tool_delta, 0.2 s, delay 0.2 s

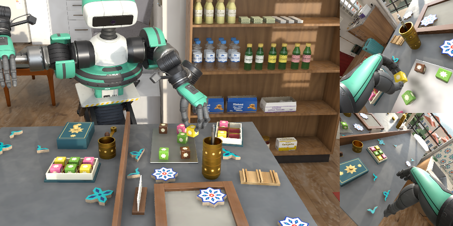R -513 373 1174, 0 100 0, 36 0 -93, 96, tips 15 -12 123, 21 106 124, 4 106 125, -13 107 122, -28 104 102. L 75 515 1108, 0 100 -1, -82 1 57, 26, tips 15 -26 125, 24 -66 126, 7 -67 125, -10 -41 57, -21 -40 52. Base. Camera 602, 0 39 92, 100 0 0

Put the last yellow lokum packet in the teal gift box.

R501500500500500500500t500500500 L410474494500500558485t501491498i499506498m500504499r499497499l500499499 B500500500
